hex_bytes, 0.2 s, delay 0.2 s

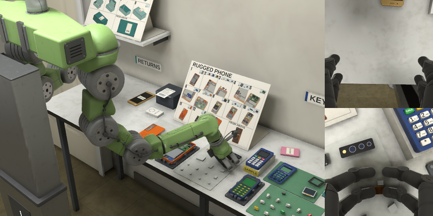R 240 1069 1361, 39 90 20, 46 0 -89, 9, tips 18 -12 130, 18 13 131, -18 13 131, -18 -13 131. L -315 913 1818, 0 100 0, 75 0 -66, 126, tips 18 74 147, 18 -74 147, -18 -74 147, -18 74 147. Base. Camera 1077, -2 50 86, 100 3 0

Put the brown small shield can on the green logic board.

800800800800800800FF68008298018007DE7FB800800800800800800800800800800800800000800800800800800800800800800800800800800800800
